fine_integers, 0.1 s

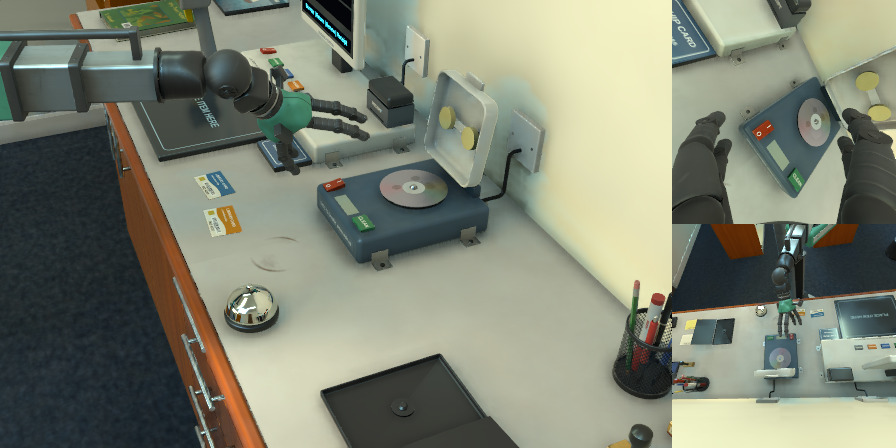R 469 -677 131, 57 -41 -71, 13 -81 58, 126, tips 18 -74 147, 18 74 147, -18 74 147, -18 -74 147. Camera -656 -1147 841, 75 30 -59, 38 -93 0
46908,-67739,13052,24556,4093,7205,12610,1843,-7384,14667,1842,7366,14673,-1842,7365,14673,-1842,-7366,14673

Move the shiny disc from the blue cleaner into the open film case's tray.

46990,-71250,12418,25572,860,7630,12610,1842,-7381,14669,1842,7362,14675,-1842,7362,14674,-1842,-7362,14675
